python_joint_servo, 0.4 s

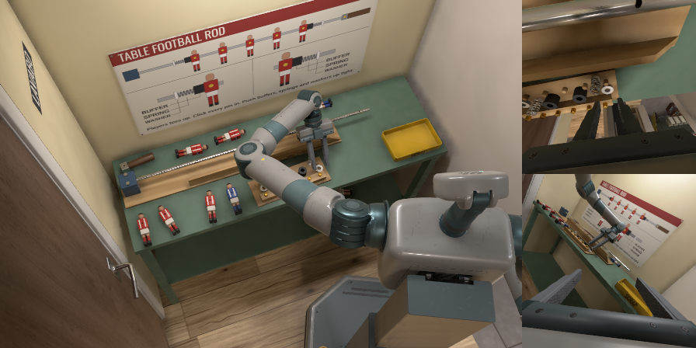R joints -36 24 -5 134 -92 35 -101, 345 -102 113, 60 79 -12, 73 -48 48, 128. L joints 55 47 -68 87 99 -101 62, 483 298 58, -53 -25 -81, 42 -91 0, 40. Torso joints 822. Base. Camera -482 414 1791, 46 5 -89, 10 -100 -1
right.servo_j([-0.622, 0.422, -0.083, 2.339, -1.610, 0.608, -1.758])
right.gripper.move(0.128)
left.servo_j([0.955, 0.825, -1.186, 1.515, 1.724, -1.766, 1.088])
left.gripper.move(0.040)
torso.move(0.822)
base.move(0.000, 0.000, 0.000)

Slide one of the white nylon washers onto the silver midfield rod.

left.servo_j([0.940, 0.811, -1.192, 1.480, 1.705, -1.752, 1.059])
